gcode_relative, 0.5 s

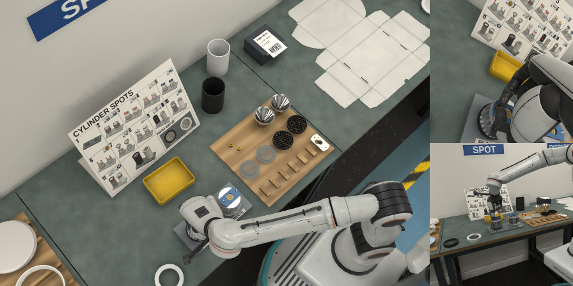R 507 351 88, 1 1 -100, 95 -31 1, 0, tips 24 52 154, 26 80 156, 9 64 89, -14 61 80, -31 59 73. Base. Camera 214 678 1566, 26 -36 -89, -76 -65 4

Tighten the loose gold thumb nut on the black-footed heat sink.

G91 G1 X-2.5 Y1.0 Z0.6 A0.2 B0.1 C-48.3 S0.3
M100 (thumb) 0.9 1.3 0.5
M100 (index) 1.0 -1.1 0.2
